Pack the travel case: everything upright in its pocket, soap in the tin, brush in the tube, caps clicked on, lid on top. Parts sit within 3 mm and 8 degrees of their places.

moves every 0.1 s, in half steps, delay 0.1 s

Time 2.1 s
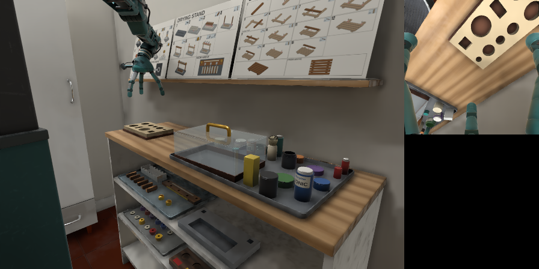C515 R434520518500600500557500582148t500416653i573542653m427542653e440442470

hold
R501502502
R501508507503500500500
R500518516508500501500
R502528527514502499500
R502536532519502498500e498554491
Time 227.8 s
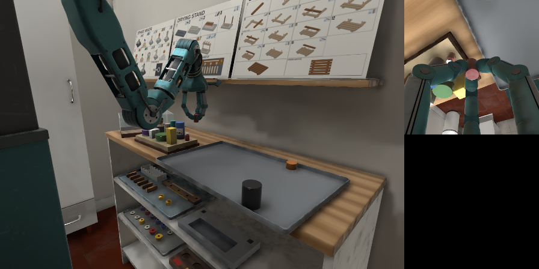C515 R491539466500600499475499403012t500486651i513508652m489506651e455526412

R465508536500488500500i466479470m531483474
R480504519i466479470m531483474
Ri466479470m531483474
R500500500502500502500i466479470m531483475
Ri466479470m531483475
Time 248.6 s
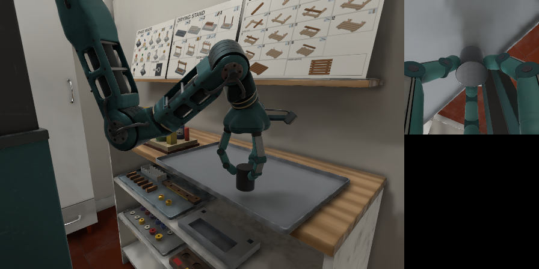C515 R523550373503600500436502423036t500474652i523513652m478513652e458530377

R463460597503492496500
R460470601502490498500
R458480602502486500500
R456484602502486500500
R454486600502484500500
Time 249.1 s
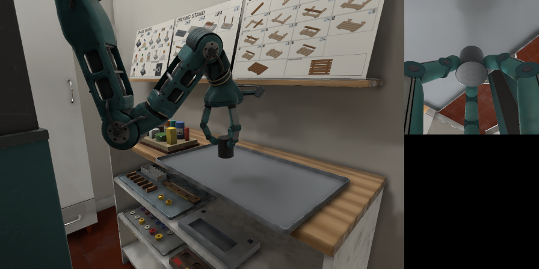C515 R513541399505600502444504417036t500474652i523513652m478513652e453531385

R452488599502482500500
R450488601500480502500
R448490600500480502500
R448488598502480502500
R446488598502480502500
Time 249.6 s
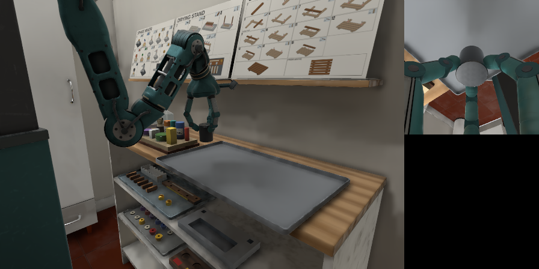C515 R500538425505600502458504409036t500474652i523513652m478513652e450532392

R446486598502478502500
R446488596502478502500
R444488596502478502500
R444486596500478500500
R444486598500478500500
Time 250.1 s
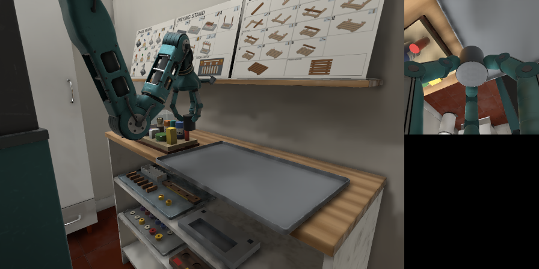C515 R486535450503600502476503403036t500474652i523513652m478513652e451529404

R442486595500478502500
R443488595500476502500
R442488595500476502500
R442492595500476500500
R442494595502478500500
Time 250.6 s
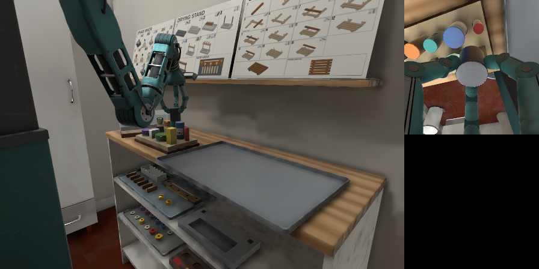C515 R471532475502600501497501400036t500474652i523513652m478513652e450524420

R442498595502478500500i470481481
R442504595500478500500i470481481
R446510590500478500500i470481481
R451514583502480500500i470481481
R464514565502484500500i470481481
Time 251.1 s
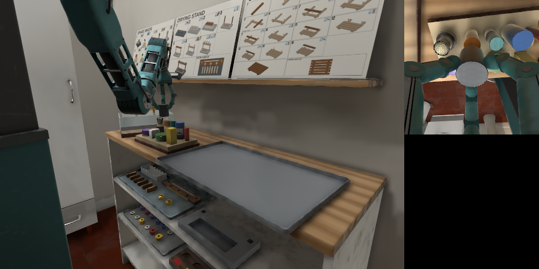C515 R456533499502600500516500401036t500474652i523513652m478513652e445517433

R476512544502488500500i470481481
R488506522i471481481
Ri471481481
Ri471481481
Ri470481481
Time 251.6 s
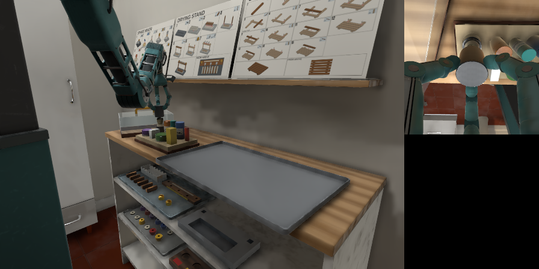C515 R451535507502600501523501403036t500474652i523513652m478513652e444515436

Ri470481481
Ri471481481
R502516500500500502500i471481481
R502544502497500504500i471481481
R502558502i471481481
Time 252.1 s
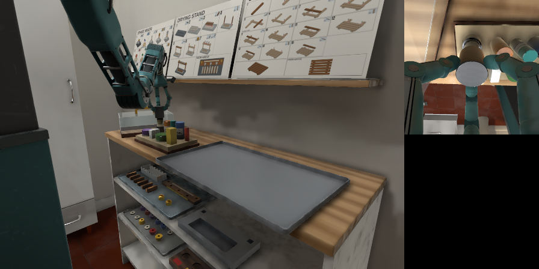C515 R451539508501600501523500403036t500474652i523513652m478513652e444516435

R502552500i471481481
R502536500i471481481
R500522500i471481481
R500514500i471481481
R500514498i471481481
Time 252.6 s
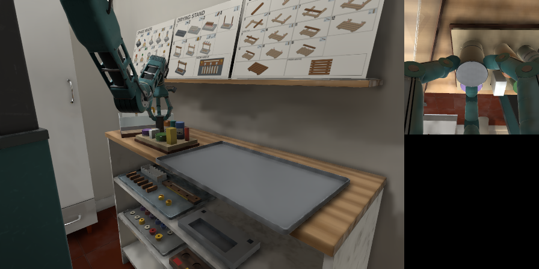C515 R451548508500600500523500403036t500474651i523513652m478513652e444518432

R500516498i471481481
R500520500t500525488i470480481
R500522500i470480481m530483482
Rt500526487i469480480m530482481
R500516500i469480480
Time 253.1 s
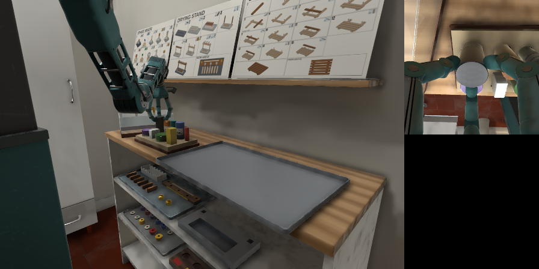C515 R451548508501600501523501403036t500474651i523513651m478513651e444519432

R500508500i469480480
R500502500i469480480
R500496500i469480480
R500494500i469480480
Ri469480480
Ri470480480
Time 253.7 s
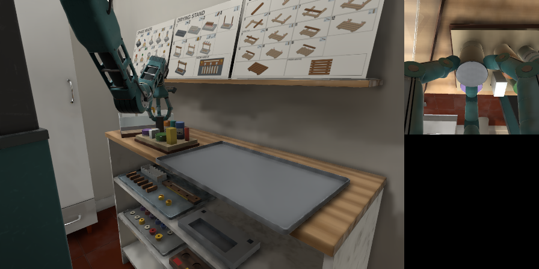C515 R451548508500600500523500403036t500474651i523513652m478513651e444518432

Ri470480480
Ri470480480
R500500500t500523489i472481483m527484484
R500502500t500511496i487491494m513492494
R500504500t500499500i500500501m500500501
R500504498i501500500m499500500
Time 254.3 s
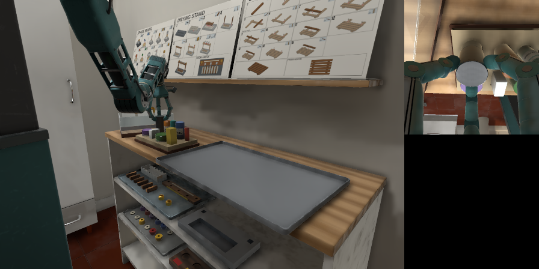C515 R451548508500600500523500403038t500473652i524514652m477513652e444518432

Rt500499500i501501500m499501500
Rt500499499i501501499m499501499
Rt500497500i503502500m497502500
Rt500492500i507504500m492504500
Rt500491501
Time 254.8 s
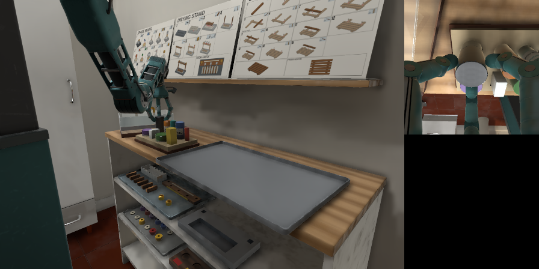C515 R451548508500600500523500403047t500468652i528516652m473516652e444519432

Rt500495500i504502500
Rt500499500
R500494502
R500486502
R500478500
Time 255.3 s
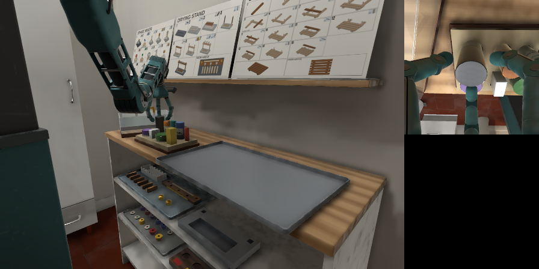C515 R451547508500600500523500403057t500463652i532518652m468519652e444518432

R500472500
R497470504502494500500
R494474511502486500500
R488478520504476501500
R483480527506470501500
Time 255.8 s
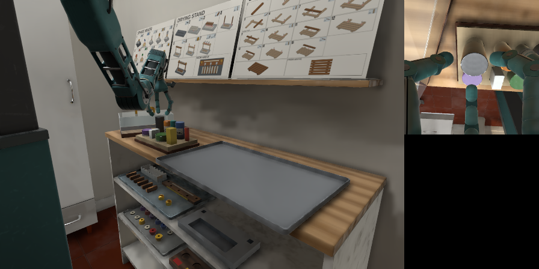C515 R450540510500600502532502405057t500463652i532518652m468519652e445516436

R478480531508466501500
R476482532508466501500
R474484534508464501500
R471488536508464501500
R471490538508462501500
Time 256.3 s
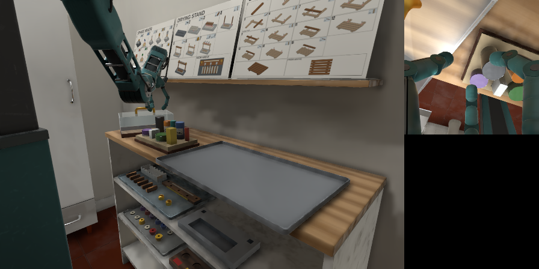C515 R444536519498600508560508420057t500463652i532518652m468519652e445510442

R471490539510462502500
R471490538510462500500
R471492538510462500500
R471492538511462498500
R471494536511462498500
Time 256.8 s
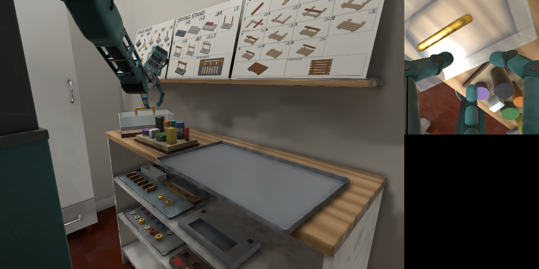C515 R436534529494599515583513446057t500463652i532518652m468519652e445503450

R471494536511462498500
R471496536511462498500
R473496536511464496500
R476496534511466496500
R481496527509472497500
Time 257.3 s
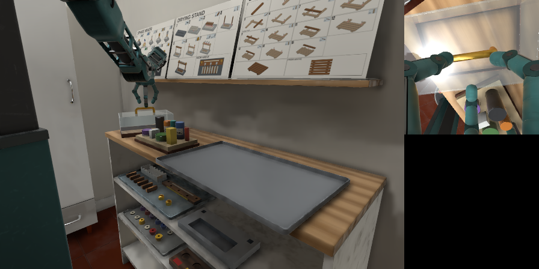C515 R429533538491597522597513478057t500463652i532518652m468519652e443492457

R485498518506480499500
R490498510504490499500
hold
R500500500
hold
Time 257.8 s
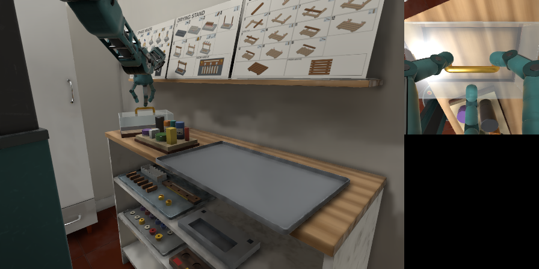C515 R426532541490597524598513487057t500463652i532518652m468519652e442488460

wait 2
R502518498t500503500i497498500m503499500
R502534498500498500500t500504500i496498500m503498500
R502542498
R500534500500500500500t500504500i496498500m503498500
R500528500t500504500i496498500m503498500
